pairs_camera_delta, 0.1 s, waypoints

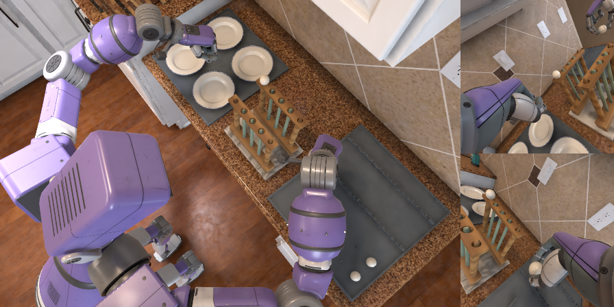R 235 12 866, 4 33 94, 53 -81 26, 22, tips 14 27 124, 24 64 125, 6 65 125, -10 43 56. L -60 -297 971, 24 28 93, -95 28 16, 0, tips 35 -65 102, 21 -42 63, 5 -41 64, -10 -38 59. Base. Camera 1118, -5 -33 -94

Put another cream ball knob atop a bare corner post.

R: position x=-54 y=-53 z=-1 rotation rx=+0.1 ry=+0.1 rz=+0.6 grip=-14 thumb thumb_x=+1 thumb_y=+7 thumb_z=-1 index index_x=-1 index_y=-4 index_z=-1 middle middle_x=+0 middle_y=-2 middle_z=-1 ring ring_x=+0 ring_y=+0 ring_z=+0 | L: position x=+0 y=+0 z=+0 thumb thumb_x=+0 thumb_y=-1 thumb_z=+0 index index_x=+0 index_y=-1 index_z=+0 middle middle_x=+0 middle_y=+0 middle_z=+1 ring ring_x=+0 ring_y=+0 ring_z=+1 | base forward=+0 left=+0 turn_left=+0.0
